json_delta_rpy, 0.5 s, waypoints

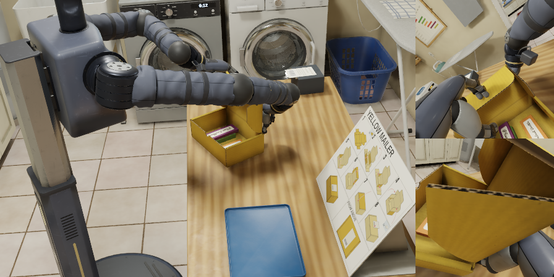R 605 -78 58, -21 3 -98, 18 98 -1, 15, tips 15 32 125, 24 62 125, 6 62 126, -10 40 66, -22 39 60. L 505 -19 235, 23 -1 -97, -97 6 -23, 53, tips 15 -14 124, 24 -79 126, 7 -84 126, -10 -40 66, -22 -39 59. Base. Camera -311 -1394 1084, 40 74 -55, 86 -51 -7

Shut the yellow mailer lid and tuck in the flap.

{"right": {"position": {"x": 0.5, "y": 0.1, "z": -0.4}, "rotation": {"roll": 0.3, "pitch": -0.1, "yaw": 0.4}, "thumb": {"thumb_x": 0.1, "thumb_y": -0.2, "thumb_z": 0.0}, "index": {"index_x": 0.0, "index_y": -0.2, "index_z": 0.1}, "middle": {"middle_x": 0.0, "middle_y": 0.2, "middle_z": 0.1}, "ring": {"ring_x": -0.1, "ring_y": 0.1, "ring_z": -0.1}, "little": {"little_x": 0.3, "little_y": 0.0, "little_z": -0.3}}, "left": {"position": {"x": 73.5, "y": -3.6, "z": 39.8}, "rotation": {"roll": 0.2, "pitch": 4.1, "yaw": 0.1}, "grip": 0.52, "thumb": {"thumb_x": -0.3, "thumb_y": 0.2, "thumb_z": -0.1}, "index": {"index_x": 0.0, "index_y": 0.1, "index_z": -0.1}, "middle": {"middle_x": -1.0, "middle_y": 5.6, "middle_z": 0.1}, "ring": {"ring_x": 0.0, "ring_y": -0.2, "ring_z": 0.0}, "little": {"little_x": 0.2, "little_y": 0.0, "little_z": -0.3}}}
